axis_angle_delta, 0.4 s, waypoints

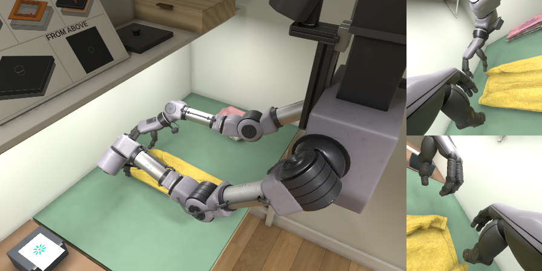R 744 -23 72, 24 21 -95, 71 63 32, 49, tips 15 15 124, 23 79 125, 5 80 125, -14 80 122, -35 80 109. L 681 123 94, 13 -20 -97, -55 80 -24, 44, tips 15 -17 124, 23 -77 126, 5 -76 125, -13 -77 121, -34 -78 109. Base. Camera -15 745 938, 41 -68 -61, -85 -52 1

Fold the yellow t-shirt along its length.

right position: -0.1 -2.5 0.3; rotation: -0.56 0.62 0.55 5.1; gripper: 4.3; thumb: 0.0 0.6 0.0; index: 0.0 -0.4 0.0; middle: 0.0 -0.3 0.0; ring: 0.0 -0.2 0.0; little: 0.0 -0.2 0.0
left position: 0.0 0.0 0.0; rotation: -0.48 -0.55 -0.69 0.7; gripper: 4.5; thumb: 0.0 0.0 0.0; index: 0.0 0.0 -0.1; middle: 0.0 -0.1 0.0; ring: 0.0 -0.1 0.0; little: 0.0 0.0 0.0
base: 0.0 0.0 0.0
